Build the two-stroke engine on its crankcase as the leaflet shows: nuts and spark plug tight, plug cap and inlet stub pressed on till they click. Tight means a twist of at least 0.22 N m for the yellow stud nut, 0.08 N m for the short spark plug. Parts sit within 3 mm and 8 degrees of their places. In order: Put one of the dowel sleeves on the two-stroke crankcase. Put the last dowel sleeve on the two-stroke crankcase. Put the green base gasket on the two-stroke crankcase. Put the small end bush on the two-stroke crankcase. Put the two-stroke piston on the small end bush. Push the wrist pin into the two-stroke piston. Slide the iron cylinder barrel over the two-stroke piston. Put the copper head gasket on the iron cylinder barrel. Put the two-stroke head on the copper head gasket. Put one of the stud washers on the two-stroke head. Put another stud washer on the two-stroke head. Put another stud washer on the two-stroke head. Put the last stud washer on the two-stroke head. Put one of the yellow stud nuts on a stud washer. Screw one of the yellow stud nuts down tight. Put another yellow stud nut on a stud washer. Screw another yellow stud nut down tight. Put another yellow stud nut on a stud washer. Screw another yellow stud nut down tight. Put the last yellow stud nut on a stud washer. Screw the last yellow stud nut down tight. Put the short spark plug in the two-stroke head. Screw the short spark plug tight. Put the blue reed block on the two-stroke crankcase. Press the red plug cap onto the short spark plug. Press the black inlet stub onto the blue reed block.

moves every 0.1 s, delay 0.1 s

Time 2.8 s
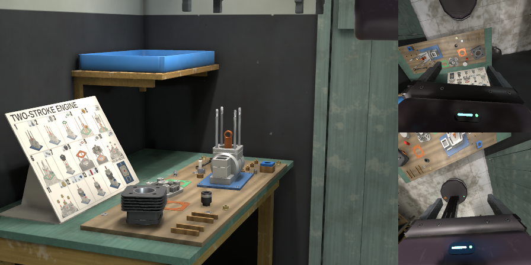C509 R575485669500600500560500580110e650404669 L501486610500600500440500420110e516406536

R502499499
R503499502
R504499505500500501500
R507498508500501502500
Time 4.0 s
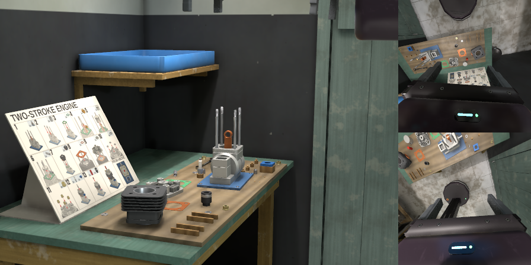C509 R587487683491599495560510579110e667412670 L502486610500600500440500420110e516406536

R518515509496497506500e521522502
R515518506496495507500e519525503
R511520504496493508500
R507523500496492508500
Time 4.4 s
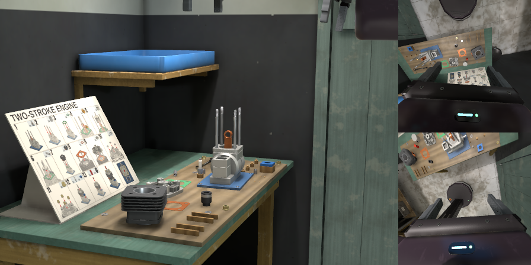C509 R595495688479597487553523582110e679423671 L502486610500600500440500420110e516406536

R503525497496490508500
R497527493497488509500e507534507
R491528488497486510500e502538509
R485528484498484510500e497539511
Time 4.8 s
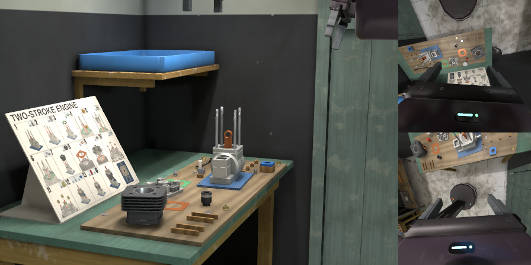C509 R594507687469592476534534588110e685438673 L502486610500600500440500420110e516406536

R481528480499482510500e491541513
R476526475500480510500e485541514
R472524471502478510500e478538515 Le500500502
R471523468503476509500e473533515
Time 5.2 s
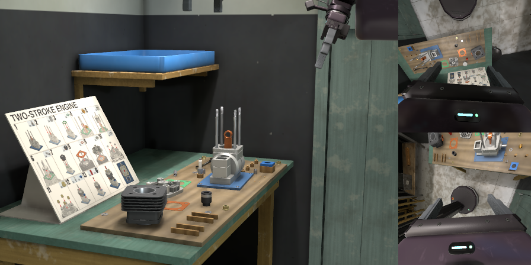C509 R586518679464587466506538592110e681454678 L502486610500600500440500420110e516406536

R469519467504474509500e469527514
R471518465505474508500e465521514
R473516465507473507500e463514513
R476514467509472507500e460509512
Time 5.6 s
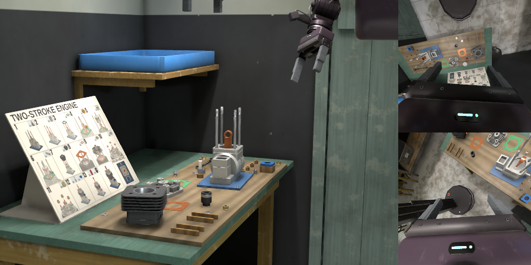C509 R571529663469585457460530587110e668466684 L501486610500600500440500420110e516406536

R479513469510472506500e460506510
R483512472510473505500e459499509
R487511477511473504500e460494507
R490511482512474504500e462490505
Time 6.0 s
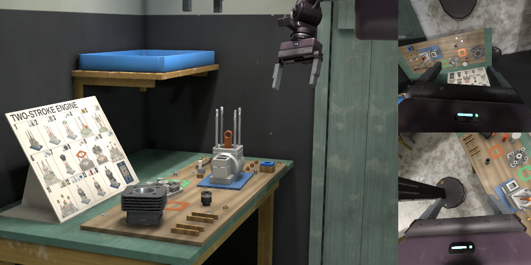C509 R563535652479588458428515567110e651468689 L501486610500600500440500420110e516406536

R492510487513475503500e464487503
R495509493513476502500e465486501
R497508498513478501500e467482500
R498507501513480500500e471482498
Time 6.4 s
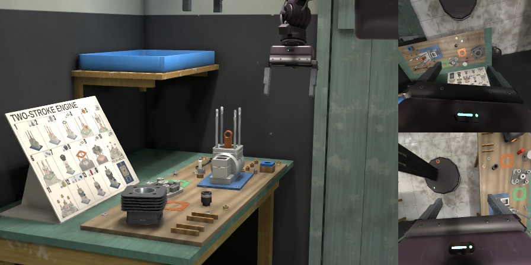C509 R559540647491595471405500531110e636463690 L501486610500600500440500420110e516406536

R499505504512482500500e475484497
R500504507511484500500e479482496
R501503509511486499500e480483496
R501502509509488499500e484486496
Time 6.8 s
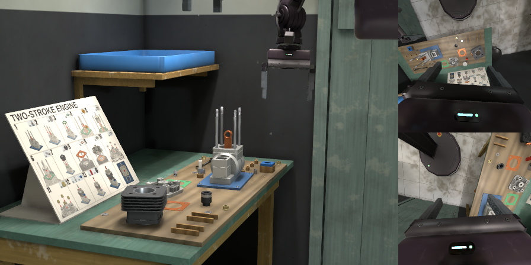C509 R558543649497599487400497504110e625455689 L501486610500600500440500420110e516406536

R501501509508490499500e487489496
R501500507507492499500e488491496
R501499505505494499500e491493497
R501500504503496499500e494495498
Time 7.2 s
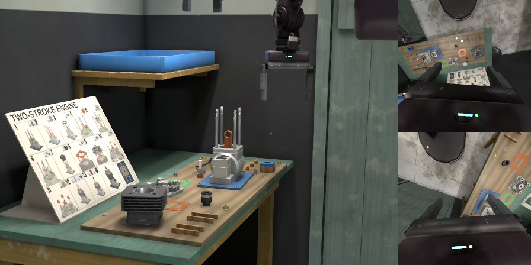C509 R558543653500600498401500489110e619449688 L501486610500600500440500420110e516406536

hold
hold
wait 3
R501499497
R502498497
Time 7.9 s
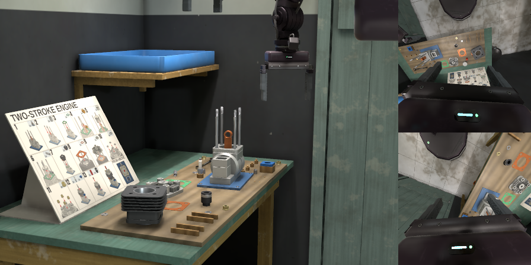C509 R558544654500600500401500486110e618448687 L501486610500600500440500420110e516406536

hold
hold
hold
B501498502
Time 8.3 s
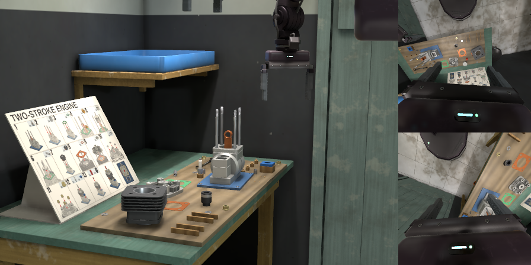C509 R558543654500600500401500486110e618448687 L501486610500600500440500420110e516406536

B506491506
B512481513
B518471520
R501502505 B524462526
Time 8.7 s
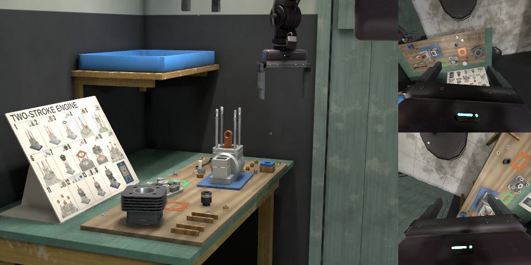C509 R556543657500600500401500483110e616448692 L500486611500600500442500419110e517406538

B529456530
B532451533
B534448535
B534448537
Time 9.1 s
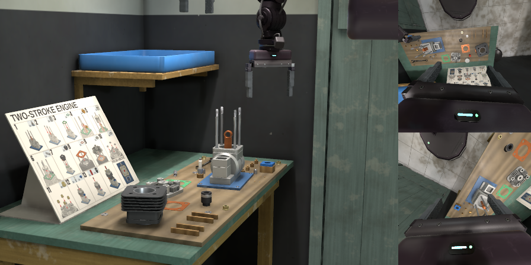C509 R548544677500600500403500474110e605448714 L497486626500600500450500413110e521406552

B534449536
B532452534
B529456531
B524462527
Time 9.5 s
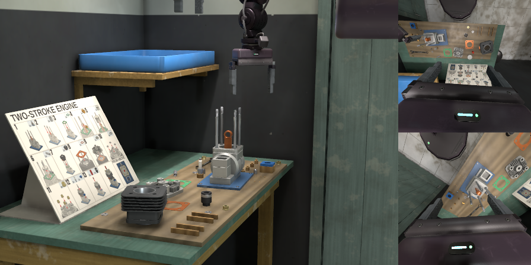C509 R537543695500600500407500464110e589448739 L492486639500600500460500408110e524406568

B519469521
B514478515
B508488508
hold
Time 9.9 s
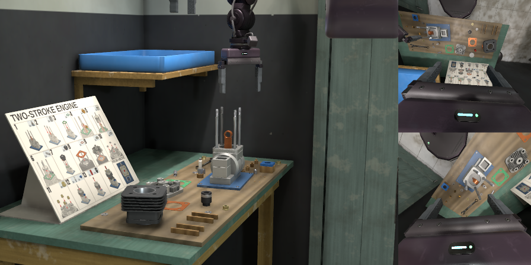C509 R530544705500600500409500458110e578448753 L489486646500600500465500406110e525406578

hold
hold
hold
hold
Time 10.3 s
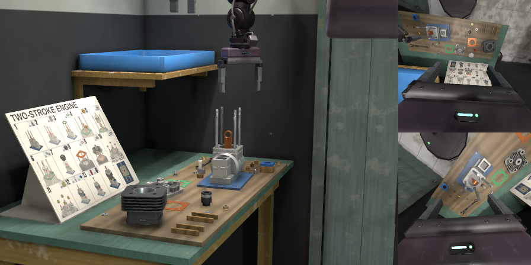C509 R530543703500600500409500458110e578448754 L489486645500600500465500406110e525406578

hold
hold
hold
hold
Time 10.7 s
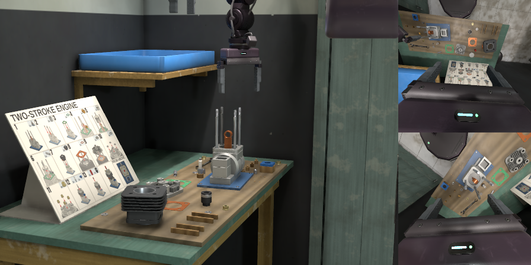C509 R530544705501600500409500458110e578448754 L488486646500600500465500406110e524406579

hold
R501500509502514501493e501494500 L502514497501504502492
R501502519503528501485e504494502 L503531495501507504478
R501502523503533501500e506499503 L504544492502510505500
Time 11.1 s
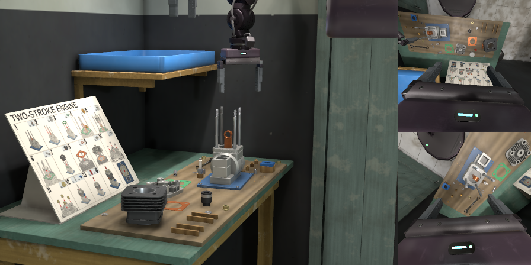C509 R530544707500600502404500472110e578447754 L489490645498600500462500408110e524407578

R502502524504534500477 L505552491503513505463
R502501523504534500500e502499501 L506556490504514506500e481535481
R502501522504535499492e500494499 L505556490505514506460e481538481
R503501523504535499500e499498499 L506557490505514506474e485537483
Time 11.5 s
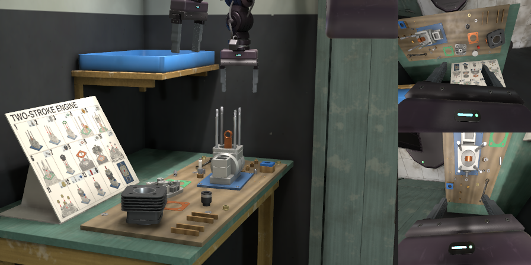C509 R531545718502600507403500525080e581446756 L491514642491599506444500417077e518418570

R503502523504535498492e499501500 L506556491505513506477e488539484
R504502523503535497500e497497498 L506551492504512505500e490541484
R503502522503534497492e497497498 L505544493504511504493e494537483
R503501522503534497500e498502499 L505536494504509504500e497532486
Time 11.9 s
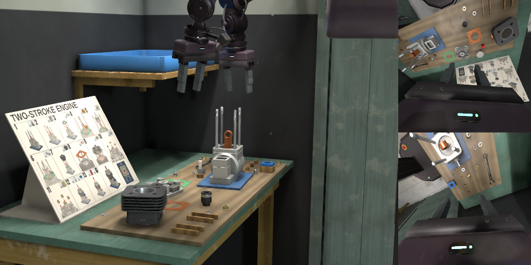C509 R532546729510599509430501572064e582445756 L493538638485598515429500430041e512435562

R504502522503534497492e498503499 L504527495503507503500e499526488
R503501522502535497500e498503499 L503513497e499516495
R503501521501535496492e498506500 L502503499
R504502521501534496500e496503498
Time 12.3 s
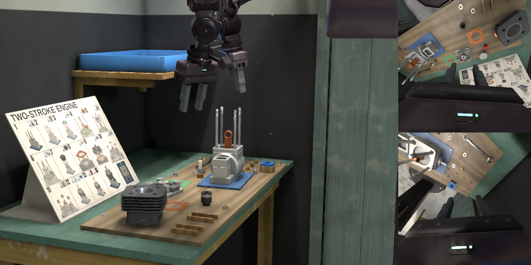C509 R532547739519598504477500597048e582445756 L494548636483597520423500436040e512446557

R503502521500533496494e498501499
R502501518500531497500e497505499
R503501515500526497500e498507500
R502500508500515499500e499504500
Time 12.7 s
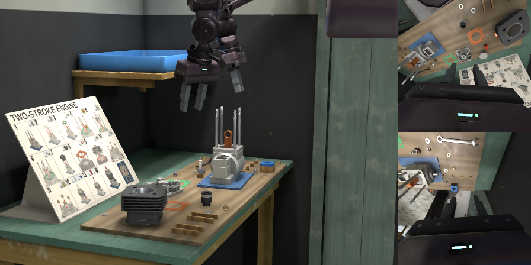C509 R533548747524597494522500598040e583447757 L494548637483597520424500436040e512446557

hold
R501499499500500500500
hold
hold
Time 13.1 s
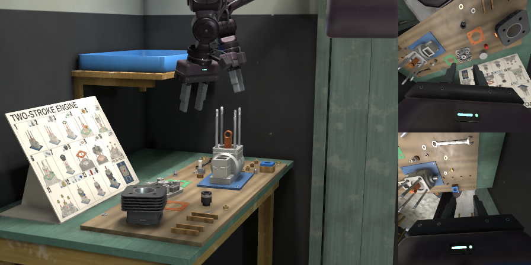C509 R533548749524597491535500594040e583447757 L494548637483597520424500436040e512446557

hold
hold
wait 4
R501505499500488499500 L501499499
R500512499500475499497
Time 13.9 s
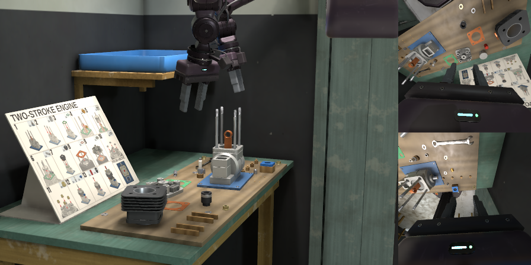C509 R533548749524597491534500594040e583448757 L494548637483597520424500436040e512446557

R499515498500469499500
R498516498500467498500
R498516498501465498500e479501485
R498516498501465498500e481498485
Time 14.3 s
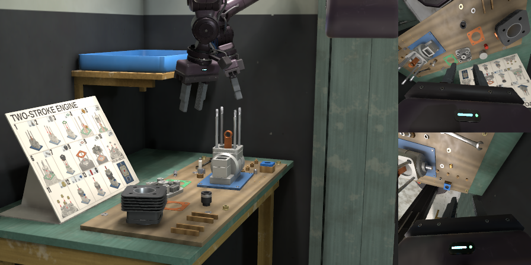C509 R533553749528596500497500600037e576449753 L494548637483597520424500436040e512446557

R498515498502465499500
R497515498502465499500
R496515497501466499500e492509494
R495515497502466499497e496513498
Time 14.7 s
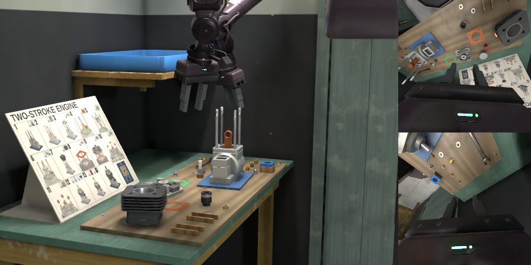C509 R531561748526595518445499584037e570448747 L494548636483597520424500436040e512446557

R494515496502465499500e498518500
R493514495502465500500e502519504
R493514495502465500500e507519506
R492513494502465500500e508519506
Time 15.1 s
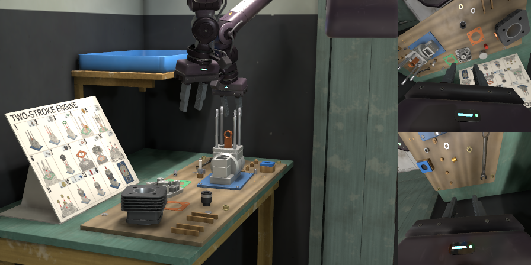C509 R528569746512594532407499538034e570455748 L494548637483597520424500436040e512446557

R491512493502466500500e508515506
R491512492502465500497e508513505
R491512491502465501500e511512507
R490511491502465501500e511508507
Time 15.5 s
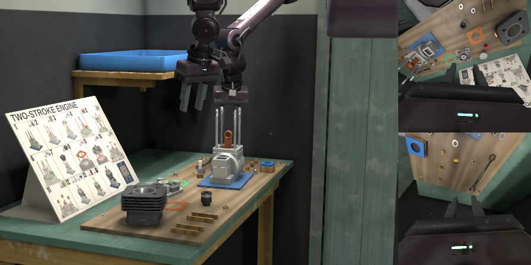C509 R523575743494593537401500484031e574462751 L494548636483597520424500436040e512446557

R490511489502465501500e512507508
R489510488502465501500e514509508
R489510487502465501500e516512508
R489509486501465502497e516509508
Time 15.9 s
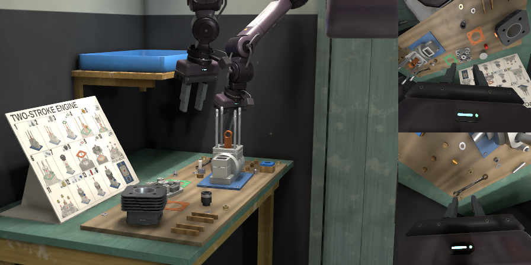C509 R519580740476592532419500441031e580466755 L494548637483597520424500436040e512446557

R489510486500465502497e515509507
R489509485500464502500e513509505
R489509485500464503500e508509502
R490509484500465503500e504508500
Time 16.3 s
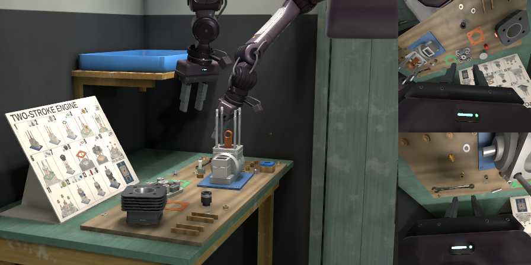C509 R513585733460590514468500405031e586470758 L494548637483597520424500436040e512446557

R491509484500465502500e500509498
R490509484499464502500e496509496
R491509483499464502500e491508493
R492508484499465503500e488509491
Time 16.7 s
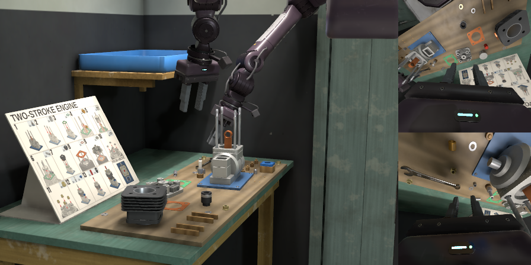C509 R509589727455589494514500401028e587473757 L494548637483597520424500436040e512446557

R493509484499465502497e483509488
R494511485499466502497e478509484
R495513487499473501500
R497516491499482501497
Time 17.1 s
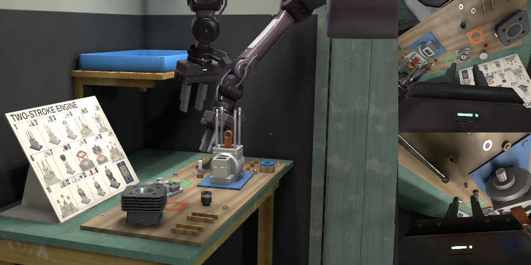C509 R504594719464587466569500427028e580477752 L494548637483597520424500436040e512446557

R499514494499491501497
R501510497e497514491
R501505499e500510495
R501502500e498506496
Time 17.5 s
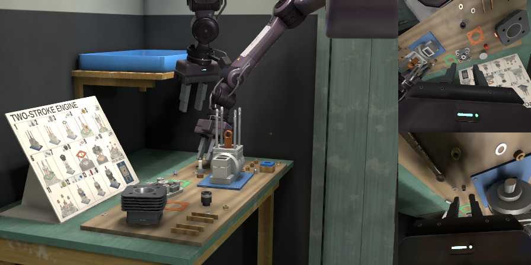C509 R503600716470586460580500440025e576482747 L494548636483597520424500436040e512446557

R500500500
hold
hold
hold
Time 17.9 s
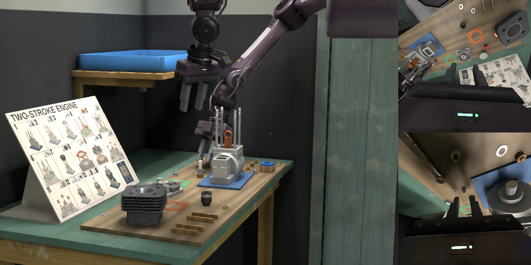C509 R503601716470586460580500440025e576483747 L494548637483597520424500436040e512446557

hold
hold
hold
R501499501
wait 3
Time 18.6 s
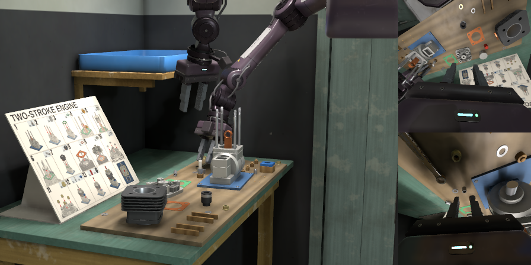C509 R503601717470586460580500440025e576483747 L494548637483597520424500436040e512446557

R500507497
R499514496
R499514496
R499509498
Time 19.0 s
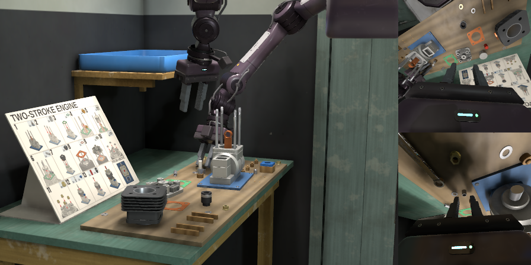C509 R502605716470586460580500440025e575486744 L494548637483597520424500436040e512446557

R500504498
hold
hold
R502499501500500500496
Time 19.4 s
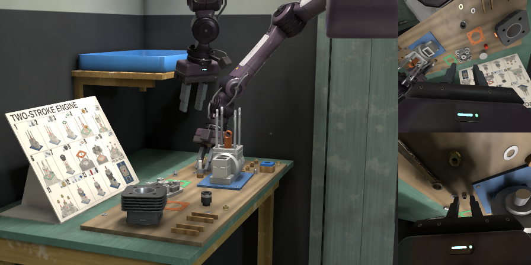C509 R502607715470586460580500440025e574488742 L494548636483597520424500436040e512446557

hold
R501499500
hold
R501499499500500500496
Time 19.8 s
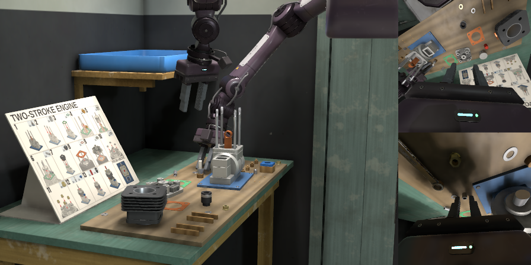C509 R502607715470586460580500440021e574488742 L494548637483597520424500436040e512446557

hold
R501499500500500500496
hold
R501499499500500500497
